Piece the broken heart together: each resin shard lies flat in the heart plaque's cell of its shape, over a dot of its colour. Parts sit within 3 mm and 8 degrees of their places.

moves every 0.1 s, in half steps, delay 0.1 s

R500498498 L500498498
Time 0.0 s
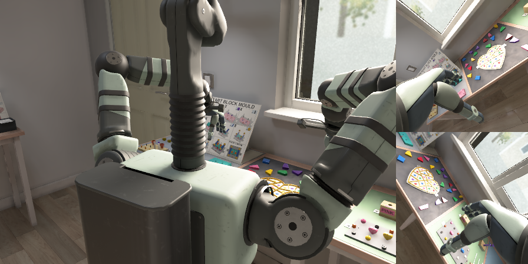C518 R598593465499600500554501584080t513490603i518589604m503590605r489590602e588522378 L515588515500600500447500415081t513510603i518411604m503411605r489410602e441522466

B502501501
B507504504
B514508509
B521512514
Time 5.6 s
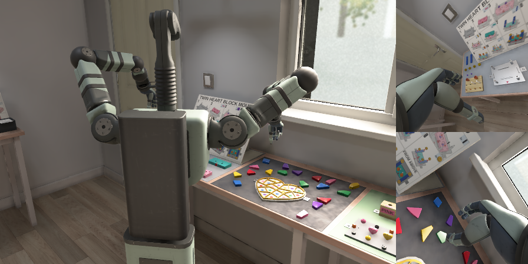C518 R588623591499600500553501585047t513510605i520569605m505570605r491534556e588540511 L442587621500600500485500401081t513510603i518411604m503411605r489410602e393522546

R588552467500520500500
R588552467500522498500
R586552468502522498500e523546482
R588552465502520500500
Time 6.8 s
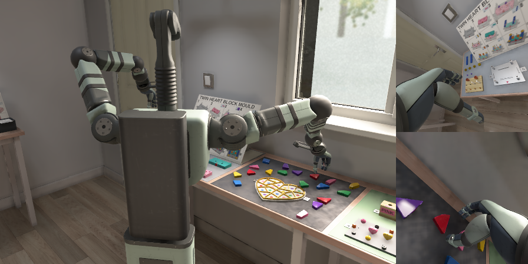C518 R636653573499600500581500559049t513508604i520570605m505570605r492534556e599563503 L442588621500600500485500401081t513510603i518411604m503411605r489410602e393522547

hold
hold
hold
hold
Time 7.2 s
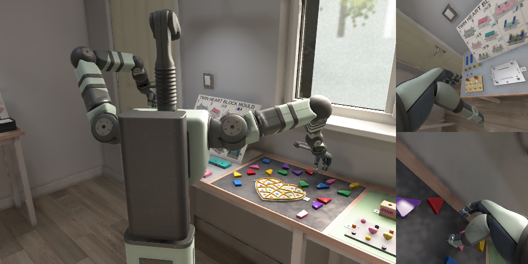C518 R636653573499600500581500559049t513508604i520570605m505570605r492534556e599563504 L442588621500600500485500401081t513510603i518411604m503411605r489410602e393522547

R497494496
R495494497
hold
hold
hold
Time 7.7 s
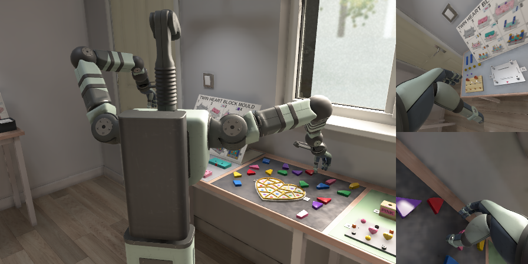C518 R636652573499600500581500559049t513508604i520570605m505570605r492534556e599563503 L442588621500600500485500401081t513510603i518411604m503411605r489410602e393522547

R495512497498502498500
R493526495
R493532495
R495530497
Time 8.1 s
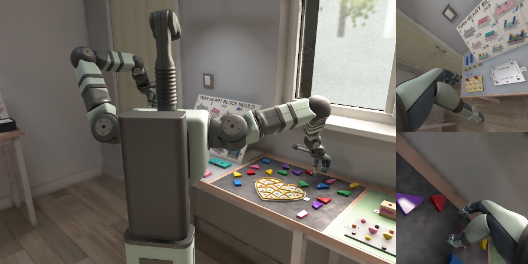C518 R635656573500600499581500558049t513508604i520570605m505570605r492534556e599563505 L442588621500600500485500401081t513510603i518411604m503411605r489410602e393522547

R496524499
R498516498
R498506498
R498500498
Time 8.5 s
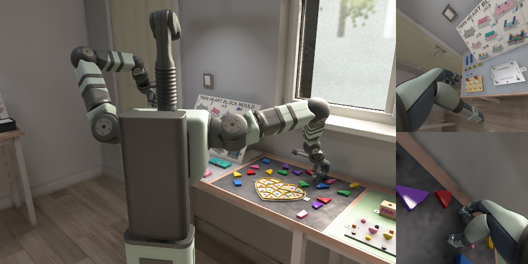C518 R635661573500600499581500558049t513508604i520570605m505570605r492534556e599566508 L442588621500600500485500401081t513510603i518411604m503411605r489410602e393522547

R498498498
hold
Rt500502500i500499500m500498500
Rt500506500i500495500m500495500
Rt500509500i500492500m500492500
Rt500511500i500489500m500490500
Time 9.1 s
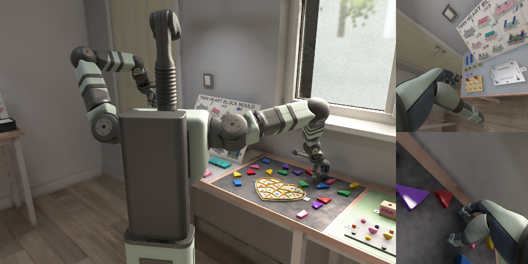C518 R635662573500600499581500558041t513513604i520566606m505566605r492534556e599566508 L442588621500600500485500401081t513510603i518411604m503411605r489410602e393522547

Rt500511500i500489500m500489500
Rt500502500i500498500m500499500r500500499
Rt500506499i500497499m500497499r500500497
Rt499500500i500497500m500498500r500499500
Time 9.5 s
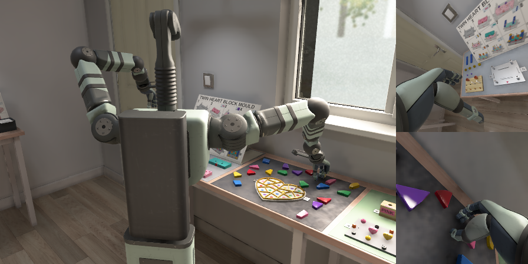C518 R635662573500600499581500558025t513520605i520558606m505559605r492534555e599566508 L442588621500600500485500401081t513510603i518411604m503411605r489410602e393522547

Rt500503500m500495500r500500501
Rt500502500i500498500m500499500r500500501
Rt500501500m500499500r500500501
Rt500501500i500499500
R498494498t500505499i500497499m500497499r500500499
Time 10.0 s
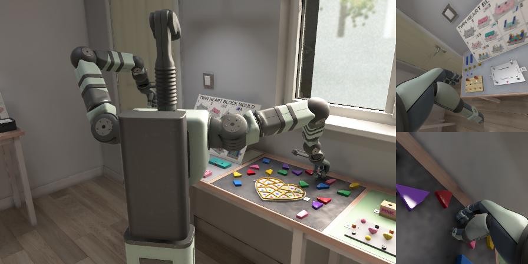C518 R635662573500600499581500558019t513523604i520555605m505556605r492534555e599566508 L442588621500600500485500401081t513510603i518411604m503411605r489410602e393522547

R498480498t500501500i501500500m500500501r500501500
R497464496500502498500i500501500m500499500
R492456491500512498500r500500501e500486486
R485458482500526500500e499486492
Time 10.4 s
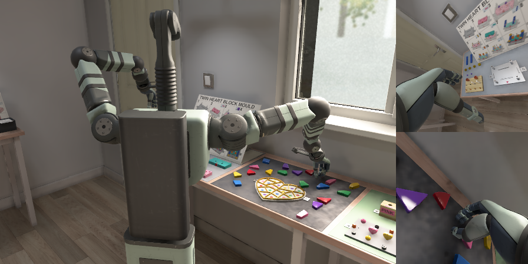C518 R635657573501600499582500557017t513525604i520554605m505555605r492534555e599563505 L442588621500600500485500401081t513510603i518411604m503411605r489410602e393522547

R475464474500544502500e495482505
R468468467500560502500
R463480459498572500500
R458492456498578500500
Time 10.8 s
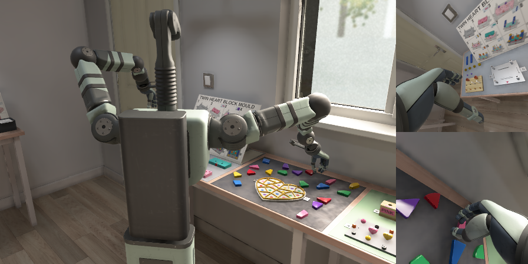C518 R631650568500600500595500531017t513524604i520555605m505554605r492534556e598560506 L442587621500600500485500401081t513510603i518411604m503411605r489410602e393522547

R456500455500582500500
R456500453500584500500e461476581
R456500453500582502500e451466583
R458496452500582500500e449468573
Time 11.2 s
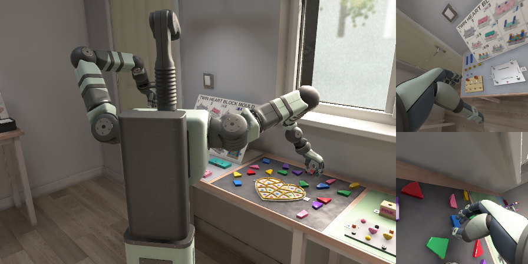C518 R622650559500600500596500473017t513524604i520555605m505554605r492534556e592556521 L442588621500600500485500401081t513510603i518411604m503411605r489410602e393522547

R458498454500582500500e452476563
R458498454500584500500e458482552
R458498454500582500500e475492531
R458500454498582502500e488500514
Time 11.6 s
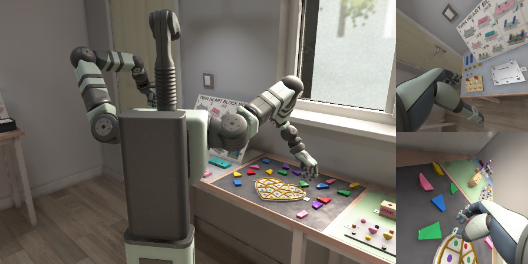C518 R613650549501600500564500423017t513524604i520555605m505554605r492534556e583550533 L442588621500600500485500401081t513510603i518411604m503411605r489410602e393522547

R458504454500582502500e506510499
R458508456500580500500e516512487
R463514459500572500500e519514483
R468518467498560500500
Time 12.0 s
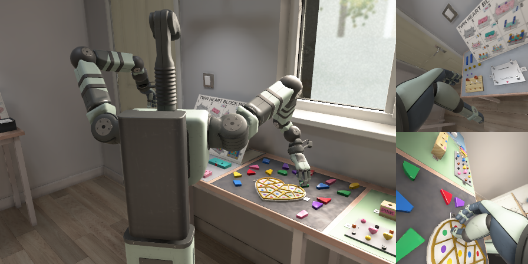C518 R604650540501600500509500400017t513524604i520555605m505554605r492534556e583550532 L442587621500600500485500401081t513510603i518411604m503411605r489410602e393522546

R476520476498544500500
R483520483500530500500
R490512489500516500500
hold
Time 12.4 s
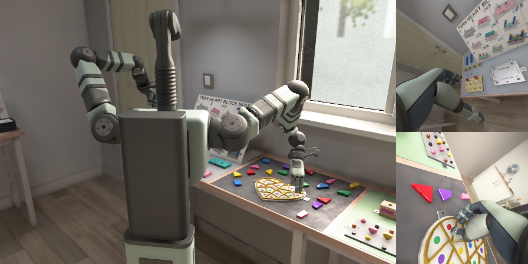C518 R599655534501600499472499404017t513524604i520555605m505554605r492534556e588555528 L442588621500600500485500401081t513510603i518411604m503411605r489410602e393522546

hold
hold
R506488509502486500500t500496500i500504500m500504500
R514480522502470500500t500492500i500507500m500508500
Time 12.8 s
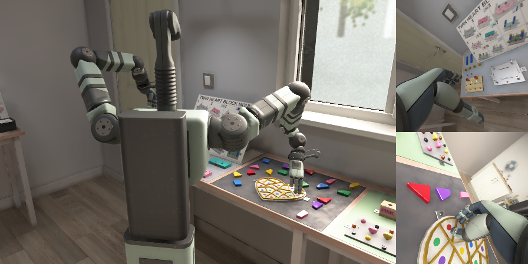C518 R599655534501600498472499404017t513524604i520555605m505554605r492534556e588555528 L442588621500600500485500401081t513510603i518411604m503411605r489410602e393522546

R521484539500452500500t500489500i500510500m500511500
R529494550500438500500t500488500i500511500m500511500
R534498561500424500500t500488500i500512500m500511500
R540498568502416500500t500488500i500512500m500511500
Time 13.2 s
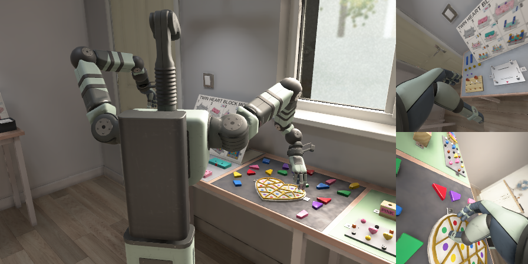C518 R604653542501600499504499400037t512514604i520564605m505565605r492534556e582552536 L442588621500600500485500401081t513510603i518411604m503411605r489410602e393522546

R542496570502412500500t500489500i500511500m500511500
R542496570500412498500
R542498570500412498500
R542498570500412500500
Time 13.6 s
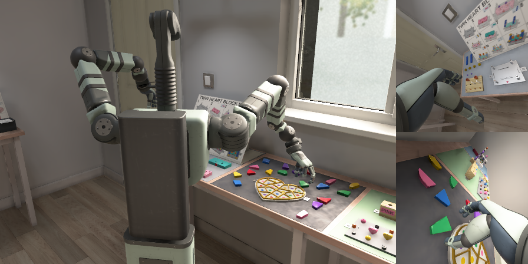C518 R614653559500600499569499428064t512501605i520578605m505578605r492534556e571551546 L442587621500600500485500401081t513510603i518411604m503411605r489410602e393522546

R542496570502412500500
R542498572502412500500
R542504570500412500500
R540510568500414500500
